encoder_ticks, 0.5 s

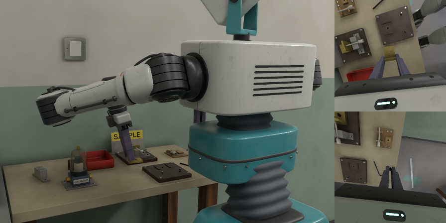R joints 75 38 -73 99 -101 100 -118, 469 -174 909, 0 0 -100, -6 -100 0, 9. L joints 67 41 -70 99 -97 87 -46, 460 139 872, -4 -24 -97, -98 17 0, 39. Torso joints 361. Base. Camera -609 636 1249, 84 -51 -18, -52 -86 2
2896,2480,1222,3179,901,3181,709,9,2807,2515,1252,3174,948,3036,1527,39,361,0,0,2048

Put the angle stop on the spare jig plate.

2896,2480,1222,3180,901,3181,709,0,2800,2502,1254,3262,882,3024,1865,29,361,0,0,2048
